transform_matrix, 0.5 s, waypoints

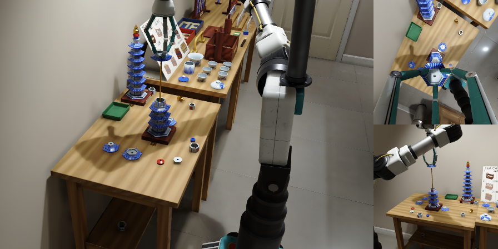R 495 -292 385, 0 1 -100, -100 4 0, 39, tips 0 -27 200, 19 10 199, -27 14 200. Base. Camera 91 1029 979, 18 -81 -55, -97 -25 6
matrix: -0.035 -0.999 -0.001 0.495 -0.999 0.035 0.013 -0.292 -0.013 0.002 -1.000 0.385; gripper: 0.039; thumb: 0.000 -0.027 0.200; index: 0.019 0.010 0.199; middle: -0.027 0.014 0.200
base: 0.000 0.000 0.000

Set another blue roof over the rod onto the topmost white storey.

matrix: -0.039 -0.999 0.007 0.494 -0.985 0.039 0.170 -0.293 -0.170 -0.001 -0.985 0.262; gripper: 0.024; thumb: 0.000 -0.017 0.197; index: 0.012 0.004 0.197; middle: -0.017 0.005 0.197
